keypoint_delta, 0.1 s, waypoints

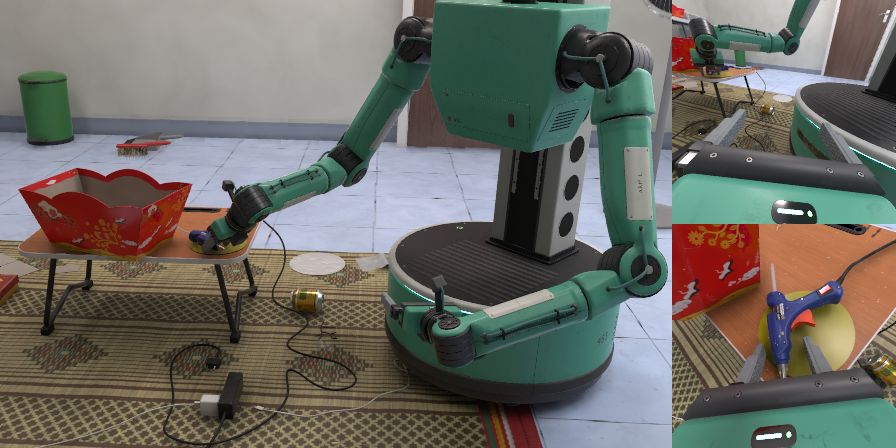R -300 684 1656, -53 70 48, 67 0 74, 56. L 169 656 1305, -25 7 97, 96 10 24, 110. Camera 968, 0 35 94, 100 -1 0

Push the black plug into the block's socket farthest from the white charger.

R501500501499500498498500499 L500500500500500500500500500
